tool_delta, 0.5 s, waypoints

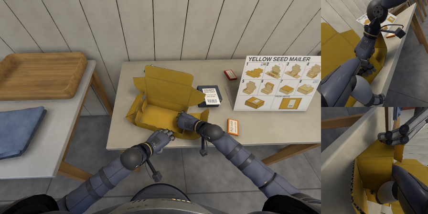R 125 657 380, 11 69 72, -99 0 16, 0, tips 16 44 121, 22 56 126, 5 53 125, -13 50 121, -28 50 109. L 29 645 238, 25 94 24, -67 34 -66, 62, tips 15 -8 124, 21 -85 125, 4 -86 125, -12 -85 122, -27 -87 109. Base. Head 0 55. Camera 686, 0 82 58, 100 0 0

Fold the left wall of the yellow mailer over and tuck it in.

R505495505501501500501t505532480i497475487m500488493r501497499l500499500 L497494502500500500500t500500500m500500500r499497499l500499500 B500500500
